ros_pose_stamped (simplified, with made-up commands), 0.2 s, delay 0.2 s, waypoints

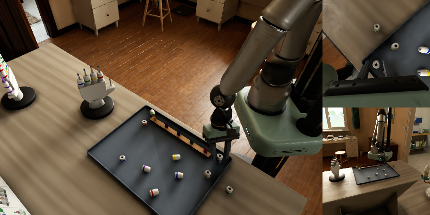R 286 233 36, -5 34 -94, 99 14 0, 38. Base. Camera 531 684 743, -6 -70 -71, -100 8 1
pose: {position: {x: 0.2862, y: 0.2331, z: 0.0357}, orientation: {x: -0.647, y: -0.742, z: -0.114, w: 0.130}}
gripper: {position: 0.0384}
base: {forward: 0.0000, left: 0.0000, turn_left: 0.000}

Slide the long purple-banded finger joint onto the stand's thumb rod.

pose: {position: {x: 0.2867, y: 0.2331, z: 0.0339}, orientation: {x: -0.647, y: -0.742, z: -0.114, w: 0.133}}
base: {forward: 0.0000, left: -0.0001, turn_left: 0.001}
